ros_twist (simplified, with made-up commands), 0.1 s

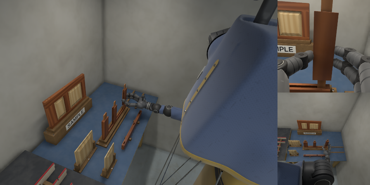R 583 -410 146, 100 -4 1, -4 -100 0, 39, tips 0 -32 176, 15 30 178, -15 29 178. Base. Camera 246 601 972, 19 -80 -58, -95 -30 11

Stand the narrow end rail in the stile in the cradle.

twist: {linear: {x: -0.001, y: 0.001, z: -0.032}, angular: {x: 0.00, y: 0.00, z: 0.00}}
gripper: {position: 0.024}
thumb: {thumb_x: 0.000, thumb_y: 0.000, thumb_z: 0.000}
index: {index_x: 0.000, index_y: 0.000, index_z: 0.000}
middle: {middle_x: 0.000, middle_y: 0.000, middle_z: 0.000}
cmd_vel: {linear: {x: 0.000, y: 0.000}, angular: {z: 0.00}}
